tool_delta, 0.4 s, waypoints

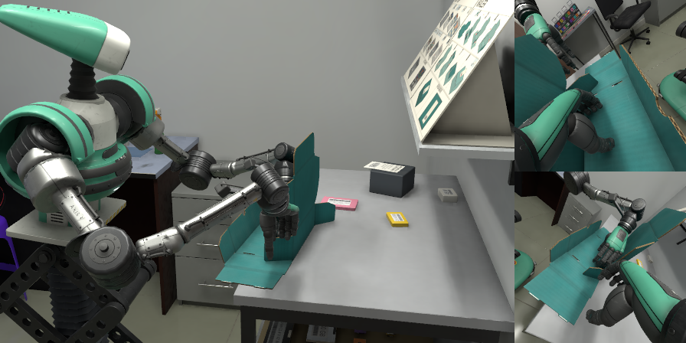R 32 550 1184, 3 100 8, 19 -8 98, 70, tips 15 7 124, 21 86 126, 3 98 124, -12 87 122, -27 87 109. L 52 619 1373, -1 100 0, 11 0 99, 63, tips 16 -8 125, 21 -86 125, 4 -86 125, -12 -86 121, -28 -88 109. Base. Camera 636, 0 30 95, 100 1 0

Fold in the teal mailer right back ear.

R578453490496499515495t500500500i500500500m501489501r500500500l500501500 L501499510499502500503t499498499i500500500m500491501r500500500l500500500 B500500500
